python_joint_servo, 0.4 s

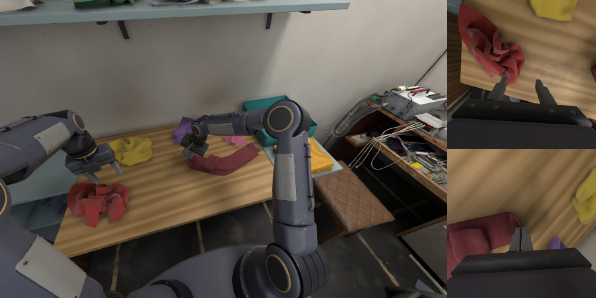R joints -3 49 22 83 -33 42 72, 581 -9 827, 23 32 -92, 53 75 39, 2. L joints -34 25 -46 90 -2 69 6, 467 277 940, 0 0 -100, 25 -97 0, 60. Torso joints 409. Base. Camera 50 -22 1422, 65 -19 -73, -28 -96 0
right.servo_j([-0.050, 0.862, 0.384, 1.442, -0.572, 0.728, 1.254])
right.gripper.move(0.002)
left.servo_j([-0.591, 0.428, -0.810, 1.571, -0.041, 1.208, 0.098])
left.gripper.move(0.060)
torso.move(0.409)
base.move(0.000, 0.000, 0.000)

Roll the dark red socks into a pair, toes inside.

right.servo_j([0.142, 0.788, 0.469, 1.665, -0.543, 0.425, 1.157])
right.gripper.move(0.003)
